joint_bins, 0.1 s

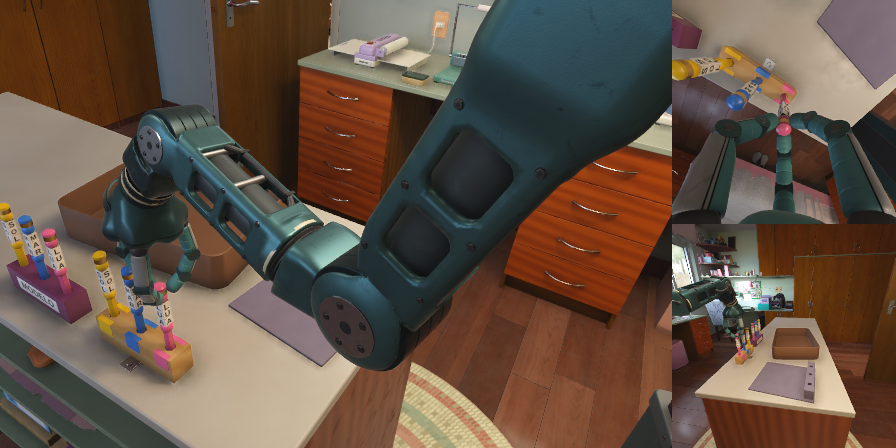R joints 24 14 94 9 -69 167, 494 -171 166, 0 0 -100, -98 20 0, 16, tips 0 -17 153, 14 8 152, -14 8 152. Torso joints 833. Base. Camera 158 244 614, 20 -80 -56, -96 -28 6

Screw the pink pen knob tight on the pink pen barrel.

134 132 122 154 115 86 35 128 127 128 129 128 128 127 129 128 128 128 128 128
